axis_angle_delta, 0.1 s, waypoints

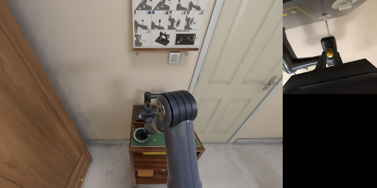R 629 102 165, 100 1 0, -1 100 -8, 24. Base. Head 0 32. Camera 30 154 644, 85 0 -53, 0 -100 0

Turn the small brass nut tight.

position: 0.0 0.0 0.0; rotation: -0.97 -0.11 0.20 0.1; gripper: 3.4
base: 0.0 0.1 0.0
